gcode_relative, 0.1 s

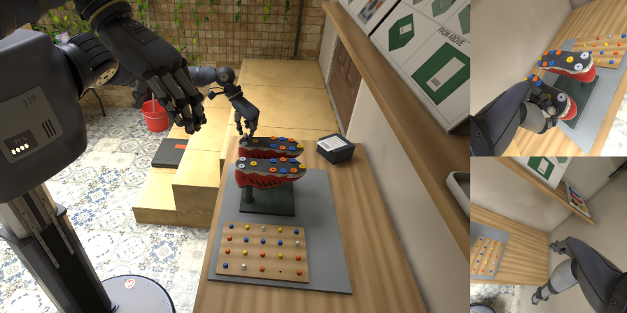R 438 55 613, 0 0 -100, 100 0 0, 96, tips 15 -12 123, 21 106 124, 4 106 125, -13 107 122, -28 104 102. L 329 595 218, 0 1 -100, -99 17 0, 12, tips 15 -28 124, 16 -66 125, 6 -43 72, -10 -41 63, -21 -38 58. Base. Camera 718 -269 843, -35 71 -61, 89 45 0

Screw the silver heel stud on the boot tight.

T2 G91 G1 X0.2 Y-0.3 Z0.1 A0.1 B0.1 C10.2 S12.3
T2 M100 (ring) 0.0 0.1 1.3
T2 M100 (little) -0.5 -1.0 0.9
